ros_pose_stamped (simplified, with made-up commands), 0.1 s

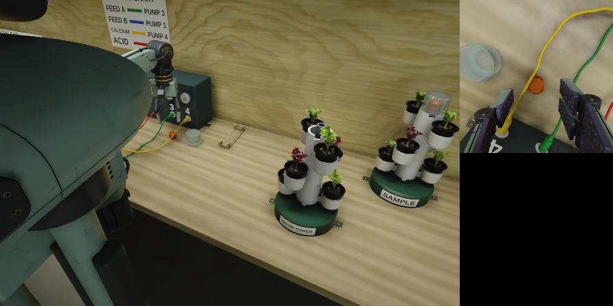R 803 190 99, 0 0 -100, -35 94 0, 56. Base. Camera -35 -355 606, 77 28 -57, 33 -94 -1
pose: {position: {x: 0.8032, y: 0.1900, z: 0.0987}, orientation: {x: 0.177, y: -0.984, z: 0.001, w: 0.002}}
gripper: {position: 0.0561}
base: {forward: 0.0000, left: 0.0000, turn_left: 0.000}

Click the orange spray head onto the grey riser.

pose: {position: {x: 0.8062, y: 0.1905, z: 0.0917}, orientation: {x: 0.176, y: -0.984, z: 0.001, w: 0.001}}
base: {forward: -0.0001, left: -0.0001, turn_left: 0.000}
